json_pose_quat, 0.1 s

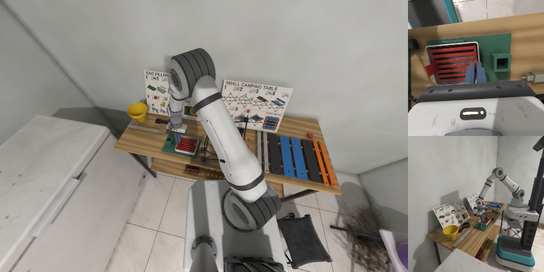R 445 316 64, -21 5 -98, 22 98 0, 4. Base. Camera -5 151 789, 55 0 -83, 1 -100 0
{"arm": {"position": [0.445, 0.316, 0.064], "rotation": [0.105, -0.109, -0.988, -0.013], "gripper": 0.004}, "base": [0.000, 0.000, 0.000]}

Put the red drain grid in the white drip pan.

{"arm": {"position": [0.445, 0.316, 0.058], "rotation": [0.104, -0.109, -0.988, -0.013], "gripper": 0.000}}
